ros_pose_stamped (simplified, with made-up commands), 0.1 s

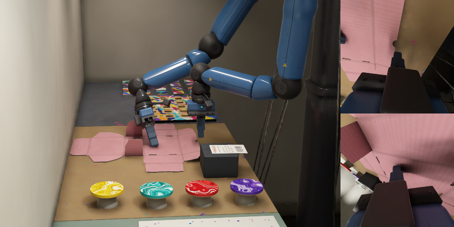R 504 -13 17, -23 53 -82, -2 -84 -54, 0. L 336 2 54, -2 1 -100, -100 4 2, 0. Base. Camera 652 1876 717, -10 -95 -30, -99 11 0
right_pose: {position: {x: 0.5044, y: -0.0130, z: 0.0175}, orientation: {x: -0.953, y: -0.021, z: 0.114, w: 0.281}}
right_gripper: {position: 0.0000}
left_pose: {position: {x: 0.3361, y: 0.0016, z: 0.0539}, orientation: {x: 0.694, y: -0.720, z: -0.008, w: 0.004}}
left_gripper: {position: 0.0000}
base: {forward: 0.0000, left: 0.0000, turn_left: 0.000}

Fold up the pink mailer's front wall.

right_pose: {position: {x: 0.5000, y: -0.0131, z: 0.0083}, orientation: {x: -0.954, y: -0.019, z: 0.121, w: 0.275}}
right_gripper: {position: 0.0003}
left_pose: {position: {x: 0.3257, y: 0.0016, z: 0.0316}, orientation: {x: 0.694, y: -0.720, z: -0.008, w: 0.005}}
left_gripper: {position: 0.0014}
base: {forward: -0.0001, left: 0.0000, turn_left: 0.000}
